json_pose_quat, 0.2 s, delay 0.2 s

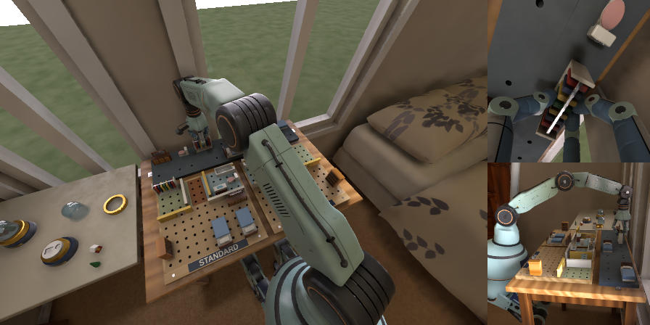R 628 112 54, 0 0 -100, 100 -7 0, 14, tips 0 -24 147, 7 8 142, -6 8 143. Base. Camera 48 177 602, 54 -27 -80, -44 -90 0
{"arm": {"position": [0.628, 0.112, 0.054], "rotation": [0.000, -0.730, -0.683, 0.001], "gripper": 0.014, "thumb": [0.000, -0.024, 0.147], "index": [0.007, 0.008, 0.142], "middle": [-0.006, 0.008, 0.143]}, "base": [0.000, 0.000, 0.000]}

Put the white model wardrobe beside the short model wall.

{"arm": {"position": [0.621, 0.097, 0.107], "rotation": [-0.001, -0.730, -0.684, 0.001], "gripper": 0.000, "thumb": [0.000, -0.002, 0.136], "index": [0.001, -0.006, 0.136], "middle": [0.000, -0.008, 0.135]}}
